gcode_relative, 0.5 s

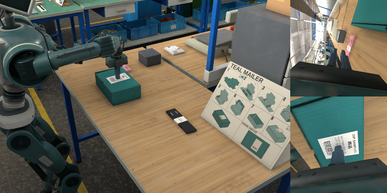R 493 -6 94, -1 -1 -100, 100 3 -1, 0. L 435 213 157, 97 4 -24, -24 0 -97, 13. Base. Camera 4 -1345 849, 37 76 -53, 89 -45 -1

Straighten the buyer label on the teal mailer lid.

T1 G91 G1 X-34.4 Y-1.1 Z13.9 A0.0 B0.0 C0.0 S0.1
T2 G91 G1 X2.2 Y14.5 Z2.1
